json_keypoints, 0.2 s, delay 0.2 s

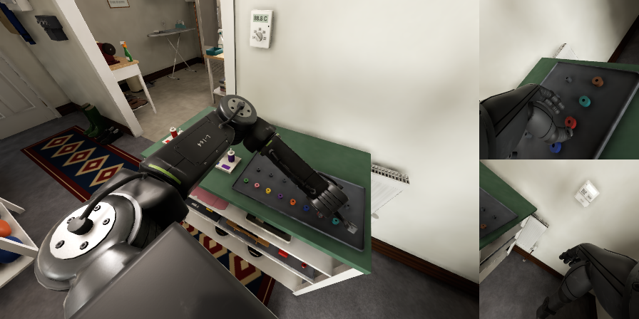R 375 -428 282, 0 0 -100, 100 0 0, 81, tips 13 -10 103, 18 89 104, 3 90 105, -11 90 102, -24 88 86. L 496 -23 42, 0 0 -100, -99 17 0, 32, tips 13 -17 104, 20 -62 105, 5 -61 105, -8 -34 55, -18 -33 50. Base. Head 38 46. Camera 117 47 559, 55 43 -72, 61 -79 0
{"right": {"points": [375.8, -428.4, 402.4, 325.2, -428.2, 282.6, 425.8, -428.1, 282.3], "thumb": [12.5, -10.4, 103.3], "index": [17.8, 89.0, 104.3], "middle": [3.3, 89.6, 105.3], "ring": [-10.5, 89.9, 102.2], "little": [-23.7, 87.8, 85.8]}, "left": {"points": [495.4, -22.6, 162.4, 470.3, -18.4, 42.3, 521.5, -27.2, 42.5], "thumb": [12.7, -16.9, 104.3], "index": [19.6, -61.6, 105.1], "middle": [5.3, -61.2, 105.3], "ring": [-8.3, -34.1, 55.3], "little": [-18.2, -33.0, 50.2]}, "base": [0.0, 0.0, 0.000], "head": [0.660, 0.800]}

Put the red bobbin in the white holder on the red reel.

{"right": {"points": [375.6, -428.2, 402.5, 325.1, -428.1, 282.5, 425.7, -428.1, 282.4]}, "left": {"points": [495.3, -21.2, 155.9, 470.2, -17.1, 35.8, 521.5, -25.9, 36.0], "thumb": [12.8, -16.7, 104.3], "index": [19.6, -61.3, 105.1], "middle": [5.2, -61.8, 105.2], "ring": [-8.4, -34.2, 56.0], "little": [-18.1, -33.1, 50.5]}, "base": [0.0, 0.1, 0.000], "head": [0.658, 0.800]}
